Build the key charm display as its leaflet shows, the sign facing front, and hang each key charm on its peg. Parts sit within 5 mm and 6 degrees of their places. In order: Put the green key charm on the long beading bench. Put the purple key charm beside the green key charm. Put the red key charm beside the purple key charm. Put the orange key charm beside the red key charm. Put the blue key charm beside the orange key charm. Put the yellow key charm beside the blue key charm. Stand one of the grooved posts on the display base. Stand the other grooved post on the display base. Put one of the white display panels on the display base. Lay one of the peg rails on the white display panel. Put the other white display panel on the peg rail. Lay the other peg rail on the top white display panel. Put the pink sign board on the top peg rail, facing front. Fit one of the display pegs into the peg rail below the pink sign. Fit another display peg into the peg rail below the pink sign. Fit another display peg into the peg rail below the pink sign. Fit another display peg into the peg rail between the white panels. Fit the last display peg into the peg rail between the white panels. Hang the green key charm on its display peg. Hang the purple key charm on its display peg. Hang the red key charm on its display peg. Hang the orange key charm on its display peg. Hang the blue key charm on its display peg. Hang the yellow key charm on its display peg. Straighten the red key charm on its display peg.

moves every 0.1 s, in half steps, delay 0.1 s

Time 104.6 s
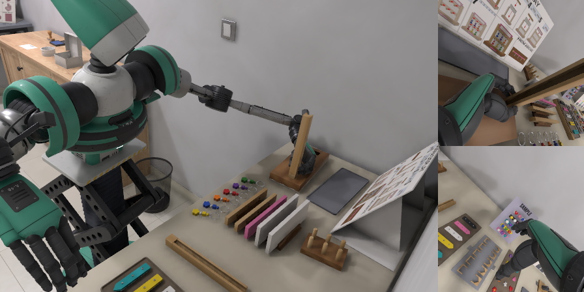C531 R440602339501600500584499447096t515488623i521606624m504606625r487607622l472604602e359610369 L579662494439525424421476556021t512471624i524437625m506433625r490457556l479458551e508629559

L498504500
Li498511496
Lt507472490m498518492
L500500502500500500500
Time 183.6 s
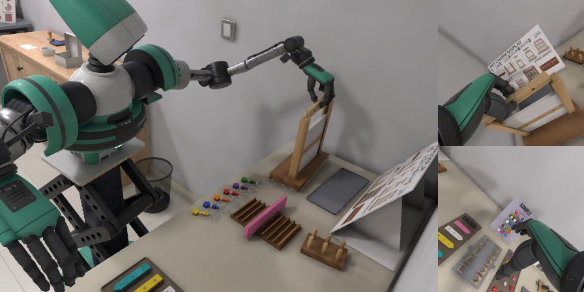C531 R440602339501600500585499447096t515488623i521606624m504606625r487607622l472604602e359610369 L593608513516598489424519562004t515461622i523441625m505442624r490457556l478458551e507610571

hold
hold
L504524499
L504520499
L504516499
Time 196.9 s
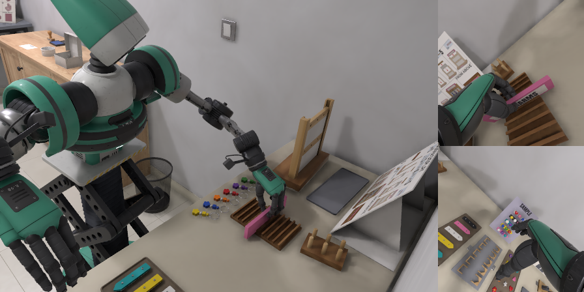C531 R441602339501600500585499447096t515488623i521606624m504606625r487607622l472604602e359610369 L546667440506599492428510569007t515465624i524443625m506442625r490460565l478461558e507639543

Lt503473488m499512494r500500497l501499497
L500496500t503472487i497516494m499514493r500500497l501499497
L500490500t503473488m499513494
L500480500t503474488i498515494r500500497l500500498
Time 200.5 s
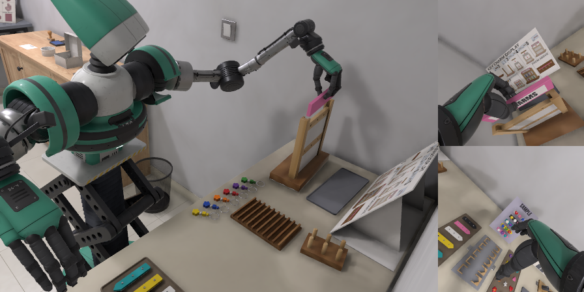C531 R441602339501600500585499447096t515488623i521606624m504606625r487607622l472604602e359610369 L593597510507600495423508563006t515464624i523443625m505443625r490457556l478458551e516605559

L504512528498500500500
L501514510498500500500i499512495
L500510502
Lt503479492m500509496
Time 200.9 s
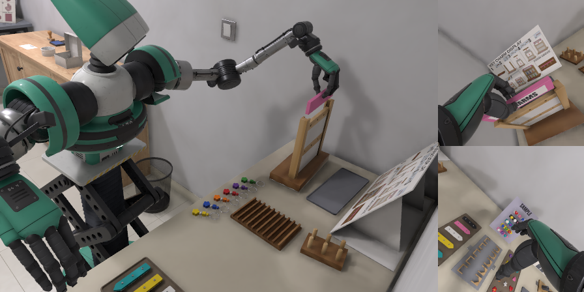C531 R441602339501600500585499447096t515488623i521606624m504606625r487607622l472604602e359610369 L593600513506600494423509563006t515464624i524443625m506443625r490457556l478458551e514605563

hold
Li497511496
hold
hold
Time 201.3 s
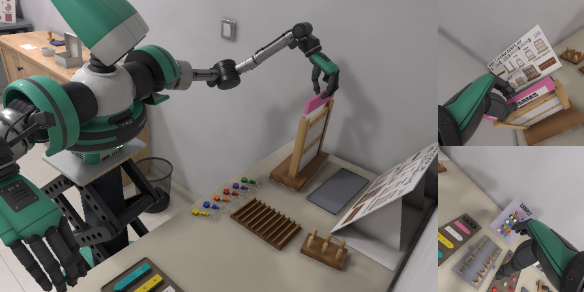C531 R441602339501600500585499447096t515488623i521606624m504606625r487607622l472604602e359610369 L593600513507600494422509562006t515464624i524443625m506442625r490457556l478458551e514605563

L500504500500496502500t503481493i498511496m500508496
L500510498500494502500
L500516498500492500500
L498516500498494500500t502482493i498510496
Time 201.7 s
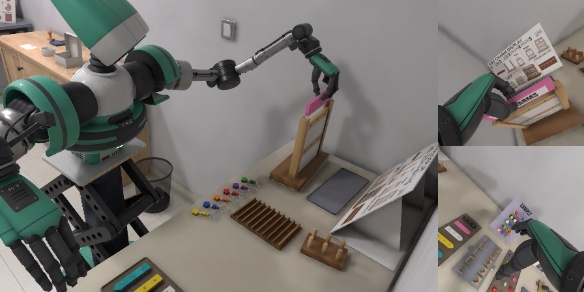C531 R441602339501600500585499447096t515488623i521606624m504606625r487607622l472604602e359610369 L593602513506600494420508560007t515465624i524443625m507442625r490457556l478458551e513606564

L498518500
L500518498
L500514500
L500510500t503480492i498510496
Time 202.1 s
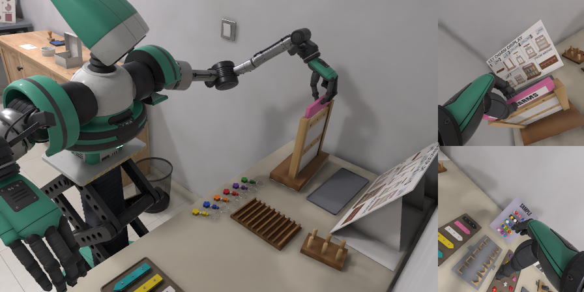C531 R441602339501600500585499447096t515488623i521606624m504606625r487607622l472604602e359610369 L593605513506600493419508559007t515465624i524444625m507443625r490457556l478458551e512607565

hold
hold
hold
L500500500t502479492i498511496m499510495
L500502500
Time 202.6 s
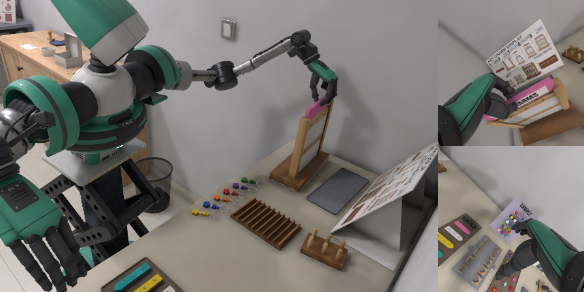C531 R441602339501600500585499447096t515488623i521606624m504606625r487607622l472604602e359610369 L593606513506600493419509559006t515464624i524443625m507442625r490457556l478458551e512608566

L500506502
L498510502
L498512502500498502500
L500514500
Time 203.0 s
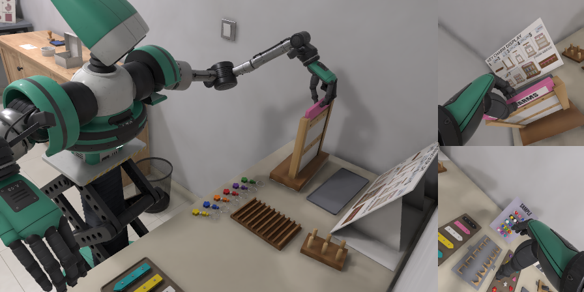C531 R441602339501600500585499447096t515488623i521606624m504606625r487607622l472604602e359610369 L593608513505600493419508558006t515465624i524443625m507443625r490457556l478458551e511608566

L500512500500500502500t502480493i497510496m499509496
L500508500
L500504500
hold
Lt502481493
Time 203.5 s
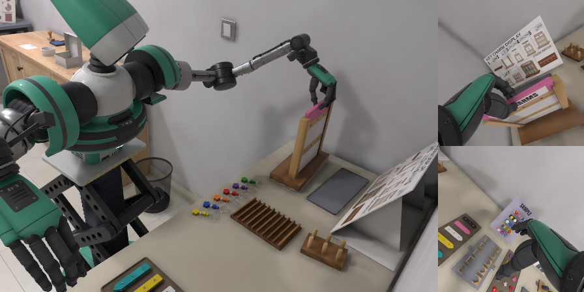C531 R440602339501600500585499447096t515488623i521606624m504606625r487607622l472604602e359610369 L593609513505600493419508558007t515465624i523443625m507442625r490457556l478458551e511608567

Lm499508496
hold
L500500500
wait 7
Lt502482493i499509496
Lt501491497i499504498m499504498
Lt500501500i499500500m500499500
Li499499500
Lt500501500i500498500m500498500
Lt500502500i500498500m500498500
Lt500503500i500497500m500497500
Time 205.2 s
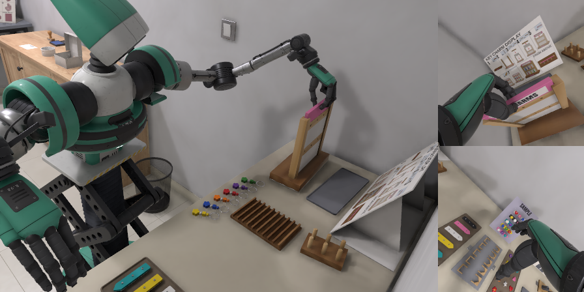C531 R441602339501600500585499447096t515488623i521606624m504606625r487607622l472604602e359610369 L593609513504600494419507558011t514467624i523441625m507440625r490457556l478458551e511608566

L500498500t500505500i500495500m500496500r500500503l500501501
Lt501503500i501495500m500496500r500502506l501502505
Lr500501504l500501504
Lr500502505l500501503
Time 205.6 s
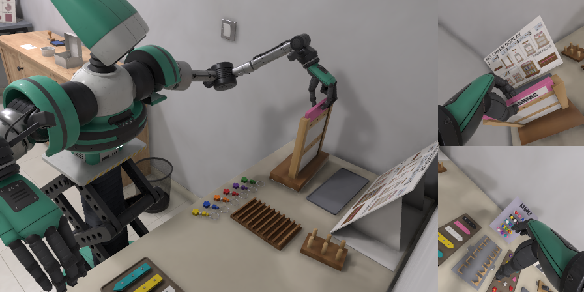C531 R441602339501600500585499447096t515488623i521606624m504606625r487607622l472604602e359610369 L593609513505600494419507558020t515471624i523436625m507436625r490458560l478460554e511608566

L500498500r500501504l500500502
L500496502r500502503
L492488503r500500502l501500502
L482476503r500500502
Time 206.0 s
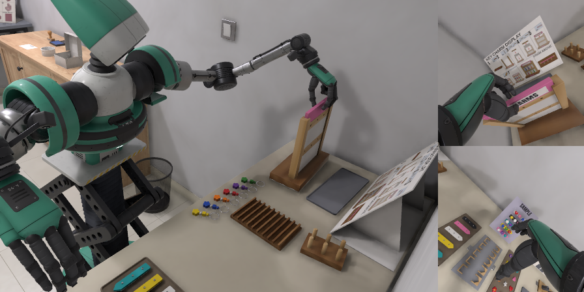C531 R441602339501600500585499447096t515488623i521606624m504606625r487607622l472604602e359610369 L593609513504600494419507558021t515471624i524435625m507435625r490460564l478460556e511608566

L462466505l500500502
L443458510l500500502
L429462514
L425472513
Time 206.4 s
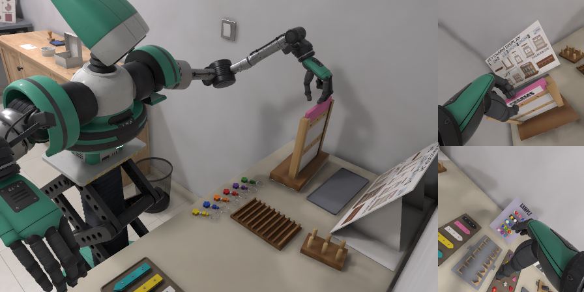C531 R441602339501600500585499447096t515488623i521606624m504606625r487607622l472604602e359610369 L585602515505600494419508558021t515471624i524435625m507435625r490460566l478461559e507605573

L424482509e453468555
L424486503e461488540
L425490498
L435496499
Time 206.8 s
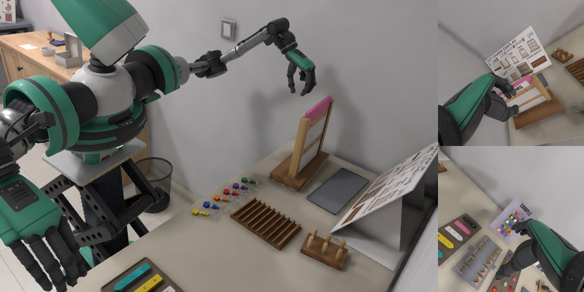C531 R440602339501600500584499447096t515488623i521606624m504606625r487607622l472604602e359610369 L569598516505600494419508558021t515471624i524435625m507435625r490460566l478461559e500604581

L455500498
L475502497
hold
hold
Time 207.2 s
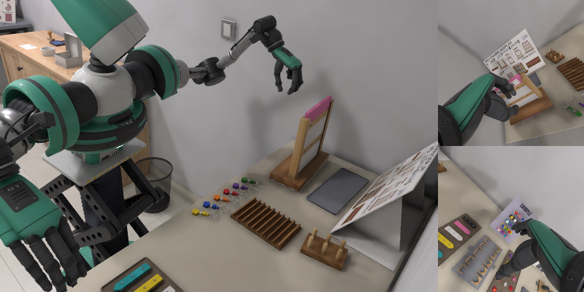C531 R441602339501600500585499447096t515488623i521606624m504606625r487607622l472604602e359610369 L561598515505600493419508558021t515471624i524435625m507435625r490460566l478461559e499609580

hold
hold
B500501506
B499504517
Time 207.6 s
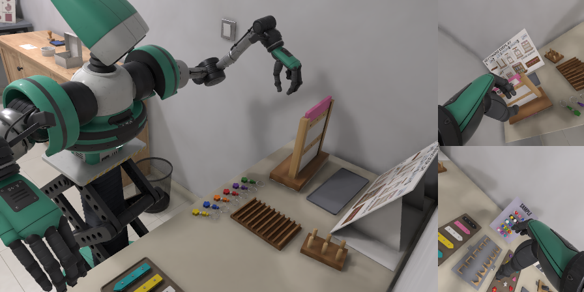C531 R441602339501600500585499447096t515488623i521606624m504606625r487607622l472604602e360610369 L561598516504600494419507558021t515471624i524435625m507435625r490460566l478461559e499609580

B499507531
B498510543
B498513555
B497516564
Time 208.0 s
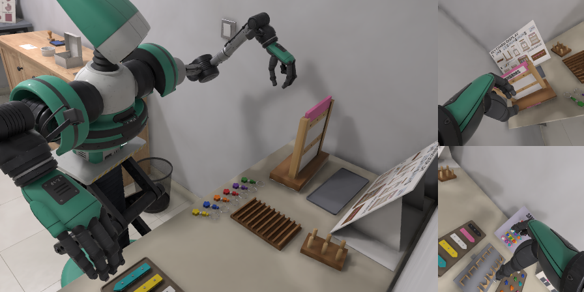C531 R459602347501600500590499457096t515488623i521606624m504606625r487607622l472604602e375610367 L558598536505600494413507548021t515471624i524435625m507435625r490460566l478461559e489609593

B497517572
B496518578
B496518582
B496519583
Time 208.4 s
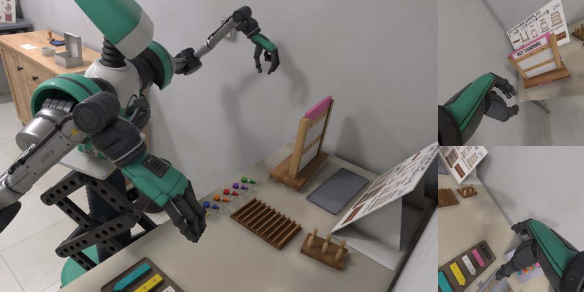C531 R490602367501600500597499477096t515488623i521606624m504606625r487607622l472604602e403610369 L547598574506600495404507528021t515471624i524435625m507435625r490460566l478461559e467609614

B496519582
B497519578
B497517573
B497515565
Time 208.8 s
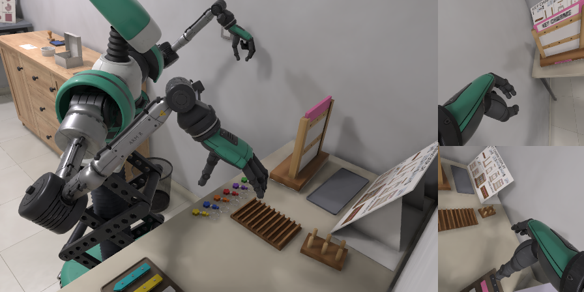C531 R517602395501600500600499499096t515488623i521606624m504606625r487607622l472604602e432610377 L527599609507600497401507507021t515471624i524435625m507435625r490460566l478461559e440609631

B497513556
B498510545
B499507533
B500504520
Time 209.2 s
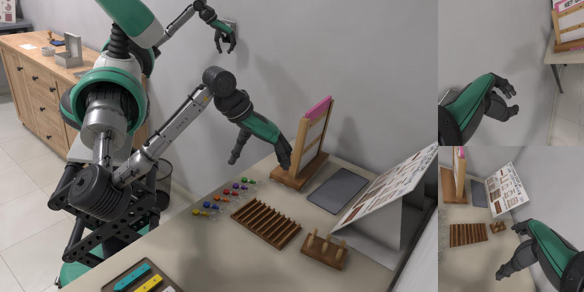C531 R529602414501600500599499512096t515488623i521606624m504606625r487607622l472604602e447610385 L510598627508600498400507493021t515471624i524435625m507435625r490460566l478461559e422609637

hold
hold
hold
hold
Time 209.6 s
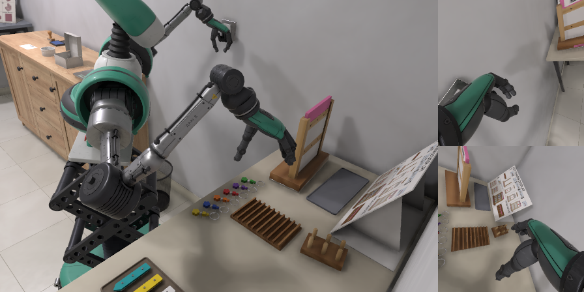C531 R531602416501600500599499514096t515488623i521606624m504606625r487607622l472604602e449610386 L509598629507600498401507492021t515471624i524435625m507435625r490460566l478461559e420609638

hold
hold
hold
hold
E495500
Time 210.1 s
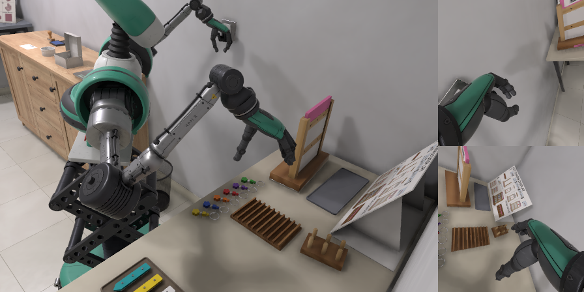C531 R531602416501600500599499514096t515488623i521606624m504606625r487607622l472604602e449610386 L509598629507600498401507492021t515471624i524435625m507435625r490460566l478461559e420609638

E475496
E444491
E408484
E379479
